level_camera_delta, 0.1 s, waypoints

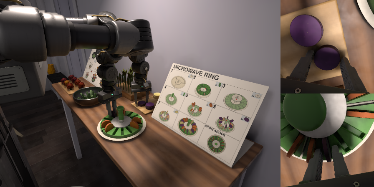R -159 446 735, 0 100 0, -73 0 -68, 19. L -9 464 868, 0 100 0, -100 0 -9, 52. Base. Camera 497, -2 43 90, 100 4 0

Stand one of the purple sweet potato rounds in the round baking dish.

R500500500500499500501 L500501499500500499492 B500500500
